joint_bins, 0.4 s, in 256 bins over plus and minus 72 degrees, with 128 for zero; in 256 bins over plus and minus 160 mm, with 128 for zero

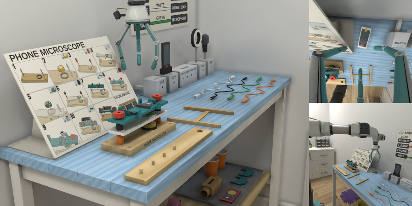R joints 98 34 -106 51 -78 83 -47, 704 -262 163, 0 1 -100, -46 -89 0, 99, tips 0 -56 199, 48 28 200, -48 28 200. Torso joints 342. Base. Camera -41 847 412, 50 -82 -28, -85 -52 -3

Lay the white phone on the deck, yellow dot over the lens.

125 119 129 104 129 131 96 144 128 128 128 128 128 128 128 128 128 128 128 128 128
